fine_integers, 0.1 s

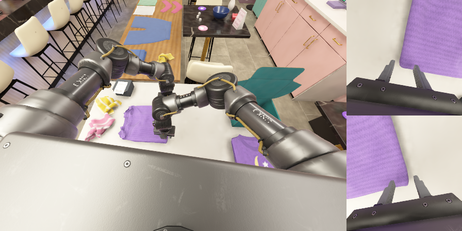R 326 85 63, 0 0 -100, 3 -100 0, 50. L 543 108 64, 0 0 -100, -10 100 0, 50. Base. Head 8 62. Camera 114 9 747, 46 6 -88, 14 -99 0
32640,8534,6333,-31400,-433,37,4982,54290,10826,6394,-1519,31379,25,4975,0,0,0,1382,10829

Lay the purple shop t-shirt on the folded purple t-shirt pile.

32276,8901,4235,-31401,-553,44,4582,53815,11200,4288,-1519,31384,32,4576,-1,0,0,1386,10827
